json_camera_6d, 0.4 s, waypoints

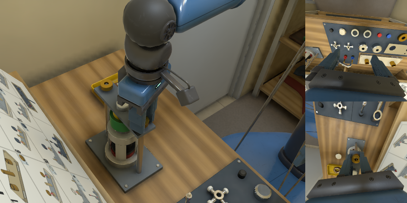R -20 35 654, -7 68 73, -52 60 -61, 25. L 303 140 604, -29 75 59, 54 64 -55, 94. Base. Camera 703, 6 -68 -73
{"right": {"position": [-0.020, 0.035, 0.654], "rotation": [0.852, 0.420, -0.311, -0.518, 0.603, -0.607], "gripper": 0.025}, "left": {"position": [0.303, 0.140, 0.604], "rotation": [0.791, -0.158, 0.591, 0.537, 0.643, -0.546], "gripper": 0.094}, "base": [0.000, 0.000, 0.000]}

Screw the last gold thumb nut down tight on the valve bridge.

{"right": {"position": [-0.019, 0.034, 0.653], "rotation": [0.135, 0.735, -0.665, -0.989, 0.054, -0.141], "gripper": 0.014}, "left": {"position": [0.303, 0.140, 0.604], "rotation": [0.791, -0.158, 0.591, 0.537, 0.643, -0.546], "gripper": 0.094}, "base": [0.000, 0.000, 0.000]}
